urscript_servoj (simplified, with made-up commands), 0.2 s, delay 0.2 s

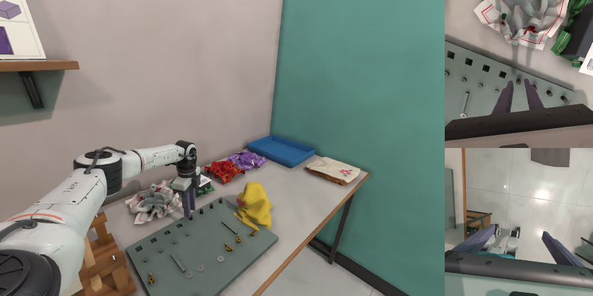R joints 135 32 -106 93 -52 98 -122, 416 -145 416, 0 0 -100, 0 -100 0, 128. L joints 69 67 -80 49 -90 77 102, 454 629 61, 0 0 -100, 87 50 0, 30. Torso joints 389. Base. Head 49 24. Camera 131 69 612, 60 69 -41, 75 -66 0
right: servoj([2.3541, 0.5569, -1.8466, 1.6244, -0.9120, 1.7053, -2.1226])
right: rq_move(0)
left: servoj([1.2061, 1.1645, -1.4042, 0.8598, -1.5687, 1.3496, 1.7787])
left: rq_move(195)
set_torso([0.389])
set_base([0.000, 0.000, 0.0000])
set_head([0.8492, 0.4213])

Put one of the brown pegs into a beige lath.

left: servoj([1.1680, 1.1389, -1.4059, 0.8246, -1.5554, 1.3076, 1.7652])
